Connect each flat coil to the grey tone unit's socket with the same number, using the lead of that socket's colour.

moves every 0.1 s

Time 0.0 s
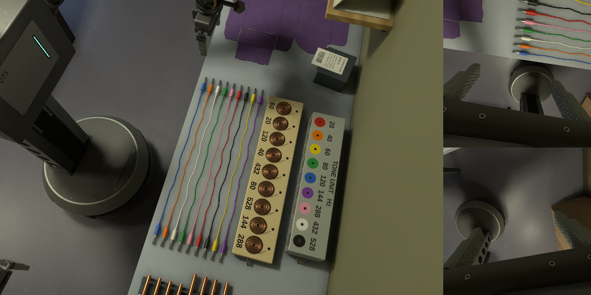C569 R379719245500600500467500405110e319639257 L492722425500600500467500405110e450643471

hold
B504500500
B514500500
B528500500
B541500500
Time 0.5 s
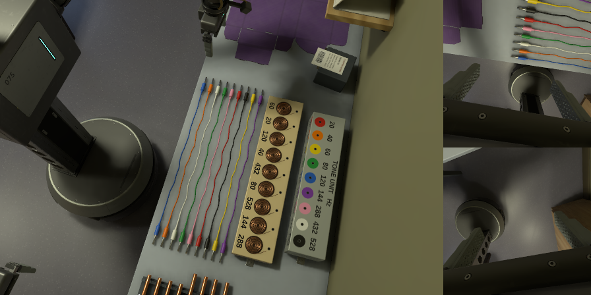C569 R386719243501600500467500405110e325639255 L499721423501600500467500405110e456643469

B551500500
B557500499
B560500499
B559500500
B554500500
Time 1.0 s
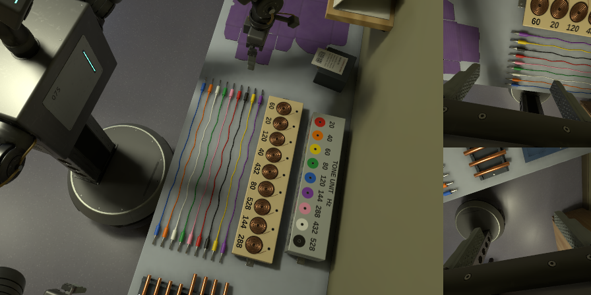C569 R417719232500600500467500406110e354639245 L530722412500600500467500406110e485643459

B547500500
B536500500
B522500500
B509500500
hold
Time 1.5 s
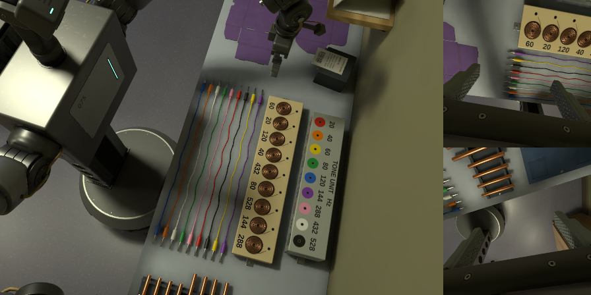C569 R431720227500600500467500406110e370639240 L543722407500600500467500406110e501643453

hold
hold
hold
hold
hold
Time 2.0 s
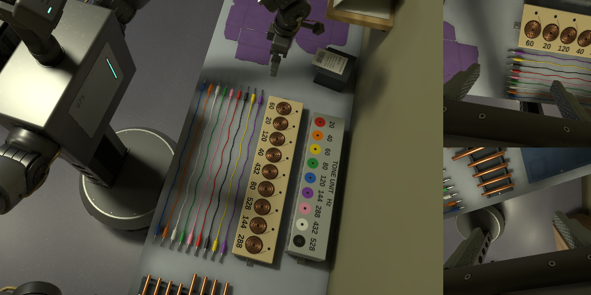C569 R430719228500600500467500406110e369639240 L543722407500600500467500406110e501643453

hold
hold
hold
hold
R500500500
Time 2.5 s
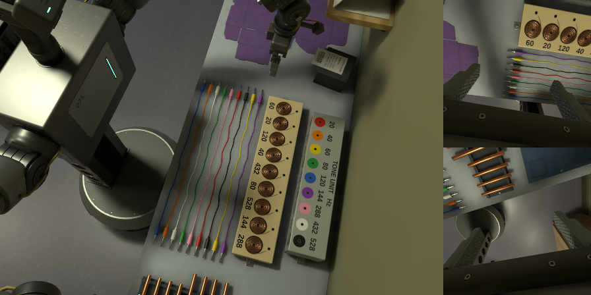C569 R430719228500600500467500406110e369639240 L543722407500600500467500406110e501643453

R498500500
R497501498500500499500
R495502497501500497500
R494504495501501496500e485507497
R492505495502501495500e482509498
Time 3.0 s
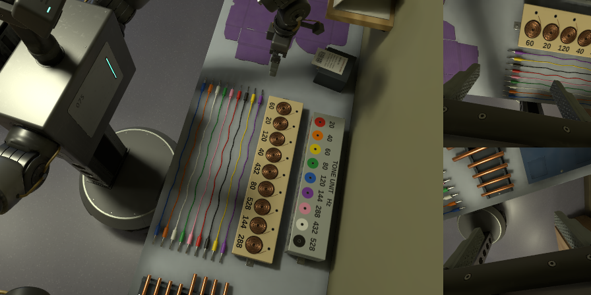C569 R428721226504600501467502406110e366641239 L543722407500600500467500406110e501643453

R491507495502501495500e479512497
R490509495502500494500e476517495
R491511495502500493500e475520494
R493514497503499492500e474524493
R495517499504498491500e475527493
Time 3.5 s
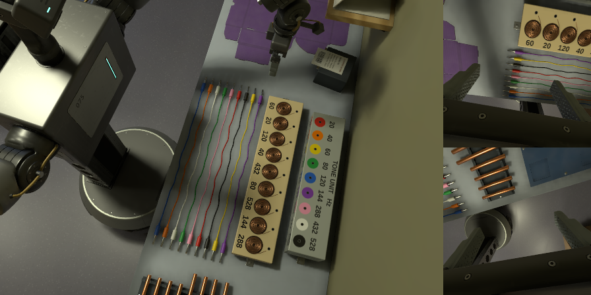C569 R424726224516599506468511406110e354650236 L543722407500600500467500406110e501643453

R498519502504497491500e477531492
R503520504505496490500
R508521507505495490500
R513522511505494489500e487540489
R518522515504493488500e491543489
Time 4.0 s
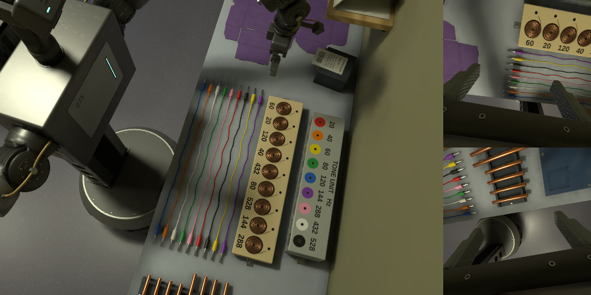C569 R426736227531594515477523405110e344667232 L543722407500600500467500406110e501643453

R523520518503491488500e498542489
R528518521503490489500e505540488
R533514525502488489500e511538487
R535511527502487489500e516533488
R536507529501487489500e521530489
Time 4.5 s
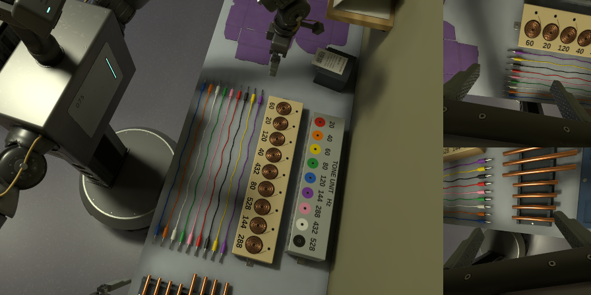C569 R443744239546584528503530405110e348687226 L543722407500600500467500406110e501643453

R537503531499487489500e525525490
R537499532498486489500
R536497532497485490500
R534494531497486490500e530511493 Le500500500
R531492530496487491500e528505494
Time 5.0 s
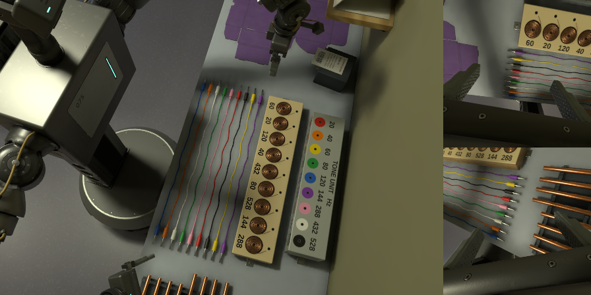C569 R460744254552577536530523408110e362697221 L543722407500600500467500406110e501643453

R528489529495487491500e528500495
R525489528494487492500e528497495
R521489524494489493500e525495497
R519489521494490494500e524493498
R515490519495491495500e520490499
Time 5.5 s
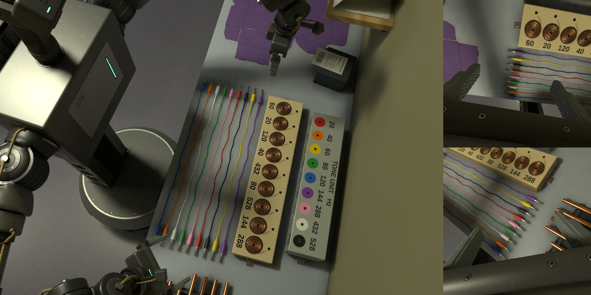C569 R471739266554575539549510413110e376695219 L543722407500600500467500406110e501643453

R512492516495493496500e518490500
R509493512496494496500e513492501
R507494510496495497500e511494500
R505496506497497498500e508497500
R503497504498498499500e505496500
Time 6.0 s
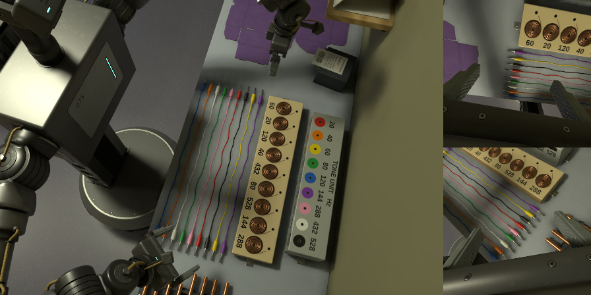C569 R476735272554575539558500419110e382692219 L543722407500600500467500406110e501643453

Re502498500
hold
hold
R500500500
hold
B500500497
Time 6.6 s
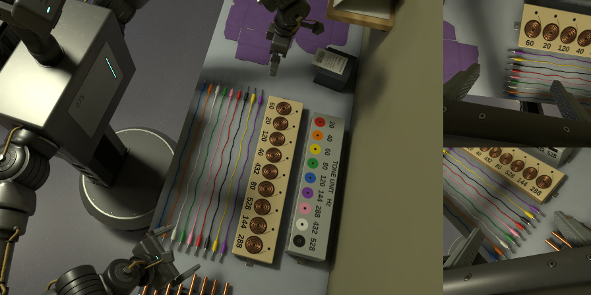C569 R476735272554575539559500419110e383691219 L543722407500600500467500406110e501643453

B500500486
B500500468
R499500498 L499499498 B500500451
R498500497 L499499496 B500500442
R498500498 L499499497 B500500440
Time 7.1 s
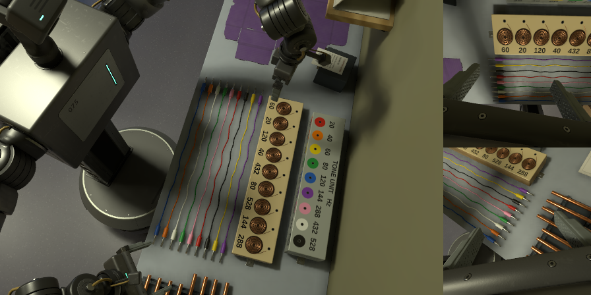C569 R458735259560575530545500411110e361691221 L545722382500600500453500412110e509643437

B500500445
B500500455
B500500471
L501500502
R502500501 L501500503
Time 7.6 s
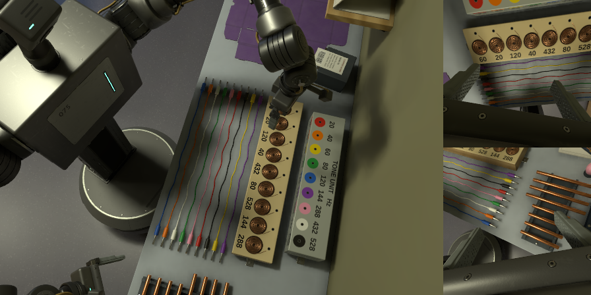C569 R442735252563574523534500406110e338691226 L544721363500600500443500418110e516643418

hold
hold
hold
hold
hold
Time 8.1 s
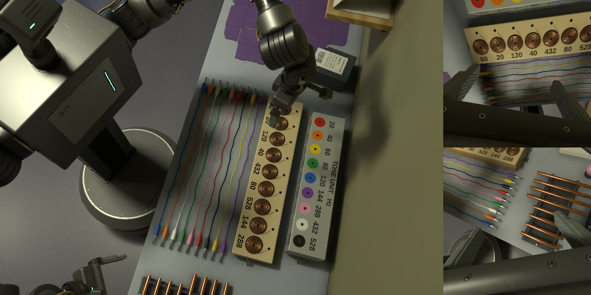C569 R443735252563574523535500406110e339691226 L544721364500600500443500418110e516643420

hold
L499502497499501500460
L490511479496509498460
L480521459492518497460
L475526447490523496460
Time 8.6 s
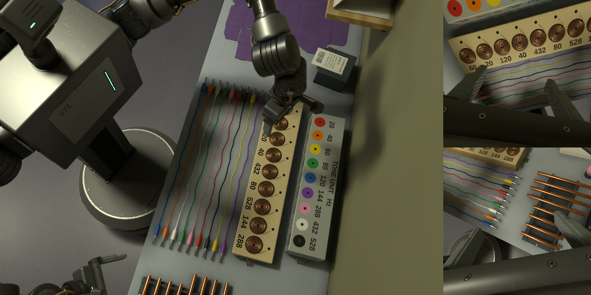C569 R443735252563575523535500406110e339691226 L540726357502600495434497425090e517645418

L474527444489524496460e507514480
L474527445489524496460e505514476
L473527445489524496461
L472527445489524496500
L472527444489524496500
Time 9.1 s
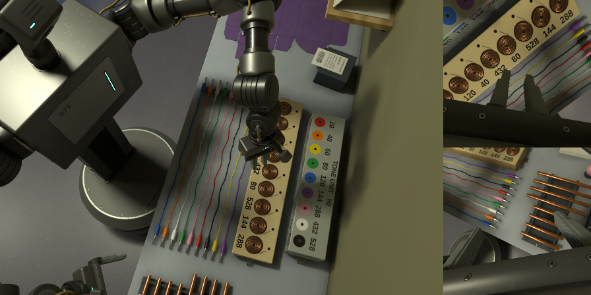C569 R443735252563575523534500406110e339691226 L525741326502597475407492463022e520654405

L473527445489524497500e502522469
L473527445488524497500e500523467
L473527445488524496500
L473527446489524496500
L474529446490522496500
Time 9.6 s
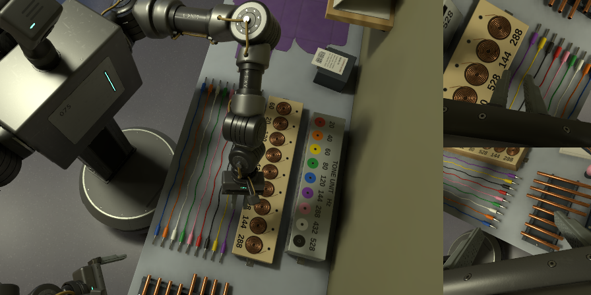C569 R443735252563575523534500406110e339691226 L511754299493591459400495505022e520666388

L475532447490520496500e491532461
L478536449492516497500e487534459
L482537454494511498500e485535461
L489525471497506499500
L496511489
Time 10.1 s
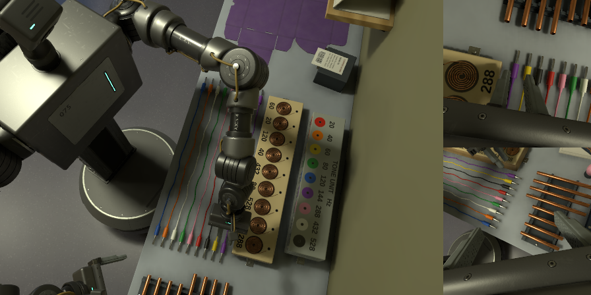C569 R443735252563574523534500406110e339691226 L502769279487587452403499526022e514681370

L501501499499500499500
hold
hold
L499511496493500502500
L497521492487500503500
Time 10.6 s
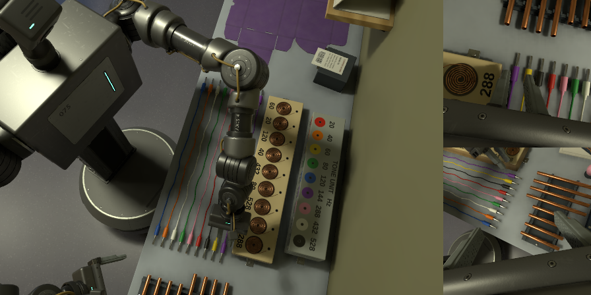C569 R443735252563574523534500406110e339691226 L502772278486584447403500525022e515683371

L497527492486499504500
L499523493488499503500
L499518496492500502500
L499514498495500501500
L499512499e500511499
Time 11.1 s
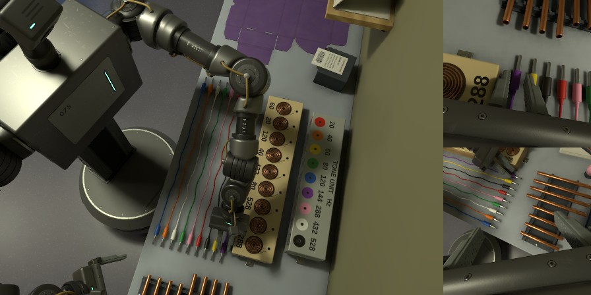C569 R443735252563574523535500406110e339691226 L501781275483574435403500525022e519699375

L499513500e498508496
L500509500
hold
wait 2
L500503500501500500478
hold
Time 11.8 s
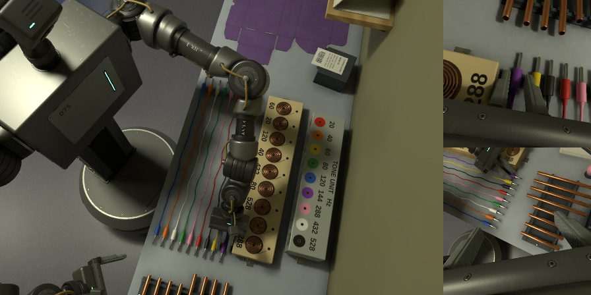C569 R443735252563574523535500406110e339691226 L501784275483574434403500525022e519700375

hold
hold
hold
hold
L501500500
L501485500500500499500
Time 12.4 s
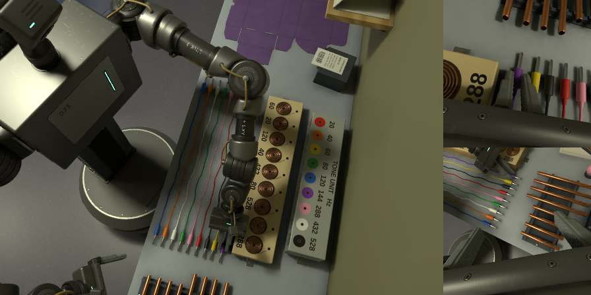C569 R443735252563574523535500406110e339691226 L501784275483574435403500525013e519700375

L502467500500500496500
L506456502498501489500
L510458503497502481500e499459504
L513467503496503476500e496462501
L515475503495504473500e494468498
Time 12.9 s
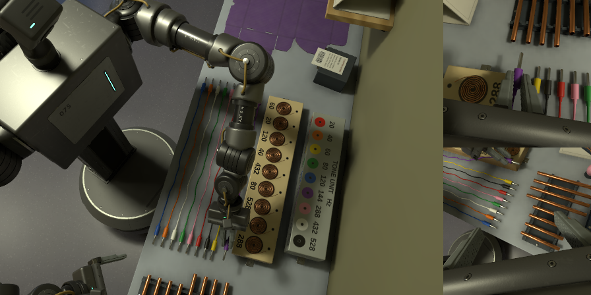C569 R443735252563574523535500406110e339691226 L504768276496574432405519526013e519684377

L516480503496505472500
L515481503496505472500
L515480504497505472500e496487499
L515481504498506472500e498490501
L515480504500507473500e498491501
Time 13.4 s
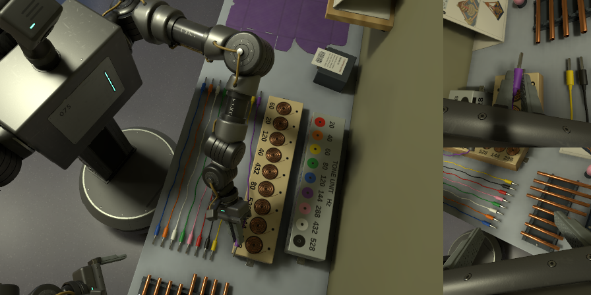C569 R443735252563574523535500406110e339691226 L512757278523564427428562531013e517675376

L515480504501507473500e499492502
L515481504503507473500e500495503
L515481504504508473500e502497505
L515481505506509474500e500492504
L515482506508509474500e499490504
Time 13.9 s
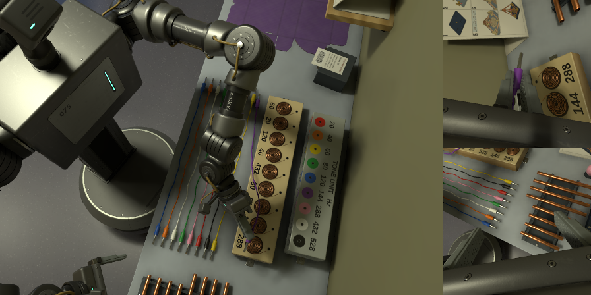C569 R443735252563574523535500406110e339691226 L520747280541551425473586543013e517671378

L515483506511509476500e499489504
L515484505513510477500e497486503
L515484505515510478500e497487503
L514486506517509479500e495486501
L514487507518508481500e490481497
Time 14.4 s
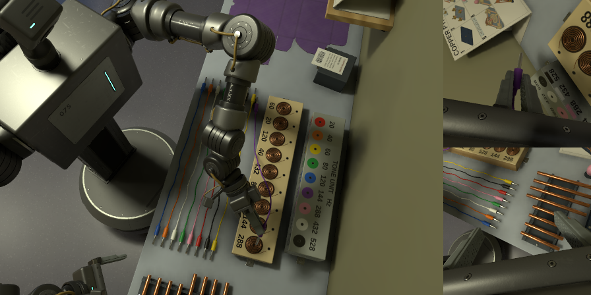C569 R443735252563575523535500406110e339691226 L528739283549550428515576563013e516665380

L514488507520508482500e489482495
L514490507522507483500e490487494
L513491507523506485500
L514492507524505487500
L514494508525504487500
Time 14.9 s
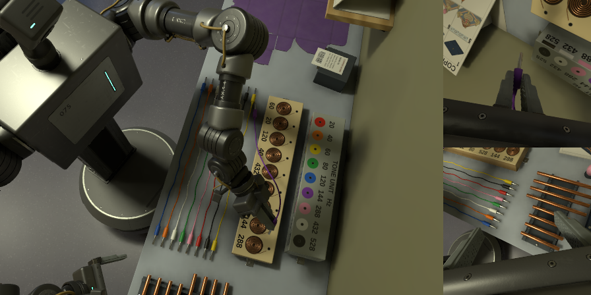C569 R443735252563575523534500406110e339691226 L535734286556560443541540582013e509657376

L513500508526504487500e482496479
L512511507524503489500e486507477
L509530505518502492500e493521477
L506547503511501495500e503536481
L503557502e510544487
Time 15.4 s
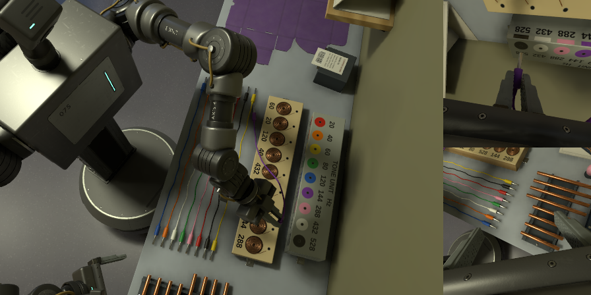C569 R443735252563574523534500406110e339691226 L540743289564567462549502587013e504663366

L502555501502500499500e511546491
L500542501e511540496
L499528501
L500512500
hold
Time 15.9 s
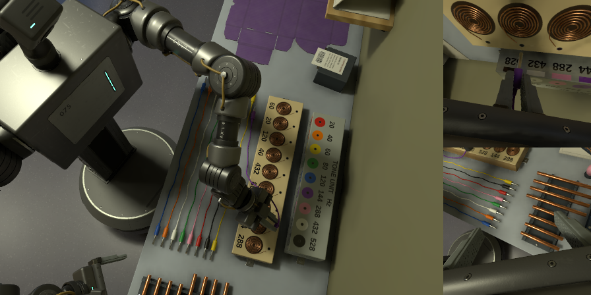C569 R443735252563574523535500406110e339691226 L540762289565567463549500587013e508679363

L499500500
hold
hold
hold
L500504500
